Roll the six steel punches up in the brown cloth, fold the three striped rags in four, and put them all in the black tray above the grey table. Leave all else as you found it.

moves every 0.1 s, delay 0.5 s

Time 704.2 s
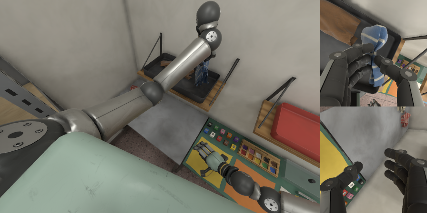C555 R553668292463565566461424553040t500470645i523528647m500528647r477528646e636580214 L555590387528590533595477479004t500509643i523491645m500488646r477491645e488586324 E523554

L502500502496484494500
L502500502495484494500
L503500502495483494500e510497494
L503500502495484494500
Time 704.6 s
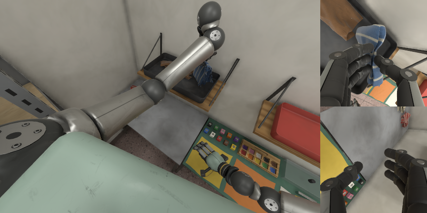C555 R553668292463565566461424553040t500470645i523528647m500528647r477528646e636580214 L557590389529590533595468505004t500509643i523491645m500488646r477491645e490583324 E523554

L502500502496484493500
L502500502496484493500
L502500502495483494500e509495495
L502500502495483494500
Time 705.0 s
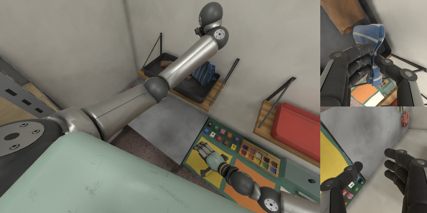C555 R553668292463565566461424553040t500470645i523528647m500528647r477528646e636580214 L559591390529590533587461531004t500509643i523491645m500488646r477491645e493581323 E523554

L502500502496485494500
L500499500498491497500
L498499499499497499500
hold
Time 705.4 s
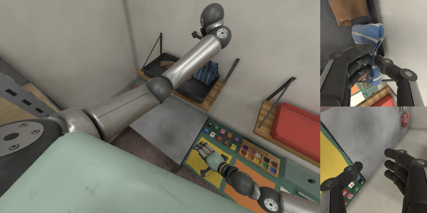C555 R553668292463565566461424553040t500470645i523528647m500528647r477528646e636580214 L561592391529589534572456554004t500509643i523491645m500488646r477491645e496580321 E523554

hold
L498498498
hold
hold
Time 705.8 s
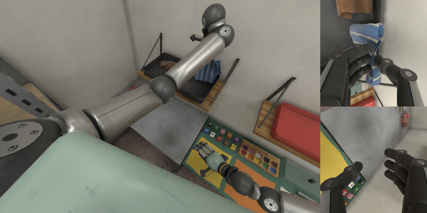C555 R553668292463565566461424553040t500470645i523528647m500528647r477528646e636580214 L562592392528589535558455568003t500509643i523491645m500488646r477491645e498578320 E523554

hold
hold
hold
hold
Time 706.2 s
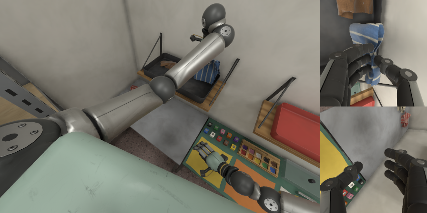C555 R553668292463565566461424553040t500470645i523528647m500528647r477528646e636580214 L562592392529589534558455568003t500509643i523491645m500488646r477491645e498578320 E523554

hold
hold
hold
hold
